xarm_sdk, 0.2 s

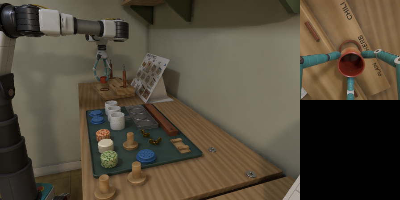R 559 -353 99, 0 0 -100, 52 85 0, 46, tips 0 -28 199, 27 17 199, -24 16 199. Base. Camera -855 -723 426, 95 3 -32, 3 -100 1
arm.set_servo_cartesian([559.3, -353.3, 98.9, 180.0, 0.2, 148.4])
arm.set_gripper_position(225)
arm.move_thumb(0.0, -28.1, 198.9)
arm.move_index(26.7, 16.9, 199.3)
arm.move_middle(-24.3, 15.6, 199.0)
base.move(0.0, 0.0, 0.0)

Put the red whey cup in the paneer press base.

arm.set_servo_cartesian([555.9, -355.2, 85.4, 179.9, 0.1, 148.4])
arm.set_gripper_position(151)
arm.move_thumb(0.0, -17.0, 196.6)
arm.move_index(7.7, 6.6, 194.2)
arm.move_middle(-5.5, 7.4, 194.0)
